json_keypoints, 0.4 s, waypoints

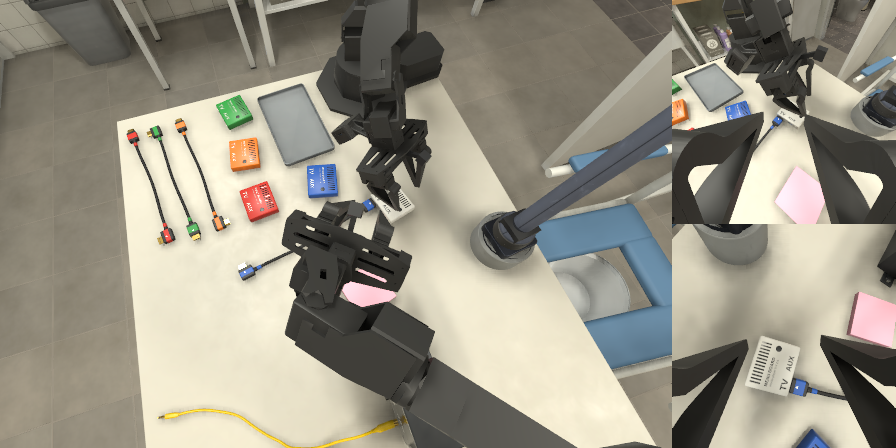R 140 -136 82, -11 47 -88, 87 47 15, 66. L 251 -87 189, -57 -58 -58, -69 72 -4, 37. Camera 361 84 623, -15 -37 -92, -92 40 -1
{"right": {"points": [152.7, -192.2, 187.6, 102.7, -156.7, 75.8, 177.4, -115.9, 88.5]}, "left": {"points": [319.6, -17.8, 258.6, 231.0, -66.5, 188.0, 270.3, -107.8, 190.1]}}

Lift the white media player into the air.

{"right": {"points": [152.7, -195.9, 182.1, 103.1, -158.0, 70.9, 181.1, -123.1, 81.4]}, "left": {"points": [319.7, -17.8, 258.7, 231.0, -66.6, 188.2, 270.3, -107.8, 190.3]}}
